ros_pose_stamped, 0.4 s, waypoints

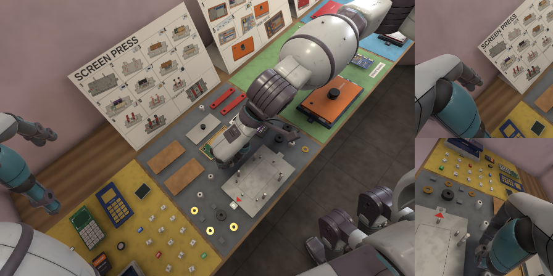R 453 431 44, 0 -2 -100, 1 100 -2, 3, tips 22 41 153, 24 74 155, 9 55 81. L 491 770 326, 0 0 -100, -100 0 0, 119, tips 21 14 152, 30 -130 154, 6 -130 154. Camera 238 543 648, 47 -12 -88, -43 -90 -10
right_pose: {position: {x: 0.4530, y: 0.4308, z: 0.0442}, orientation: {x: -0.004, y: -1.000, z: 0.008, w: 0.001}}
right_gripper: {position: 0.0026}
right_thumb: {thumb_x: 0.0216, thumb_y: 0.0414, thumb_z: 0.1532}
right_index: {index_x: 0.0244, index_y: 0.0741, index_z: 0.1552}
right_middle: {middle_x: 0.0087, middle_y: 0.0548, middle_z: 0.0812}
left_pose: {position: {x: 0.4906, y: 0.7704, z: 0.3257}, orientation: {x: 0.707, y: -0.707, z: 0.000, w: 0.000}}
left_gripper: {position: 0.1190}
left_thumb: {thumb_x: 0.0214, thumb_y: 0.0135, thumb_z: 0.1519}
left_index: {index_x: 0.0299, index_y: -0.1296, index_z: 0.1536}
left_middle: {middle_x: 0.0058, middle_y: -0.1301, middle_z: 0.1545}

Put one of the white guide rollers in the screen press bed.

right_pose: {position: {x: 0.4193, y: 0.4365, z: 0.1144}, orientation: {x: -0.004, y: -1.000, z: 0.008, w: 0.000}}
right_gripper: {position: 0.0000}
right_thumb: {thumb_x: 0.0226, thumb_y: 0.0510, thumb_z: 0.1509}
right_index: {index_x: 0.0258, index_y: 0.0641, index_z: 0.1523}
right_middle: {middle_x: 0.0086, middle_y: 0.0547, middle_z: 0.0799}
left_pose: {position: {x: 0.4908, y: 0.7706, z: 0.3257}, orientation: {x: 0.707, y: -0.707, z: 0.000, w: 0.000}}
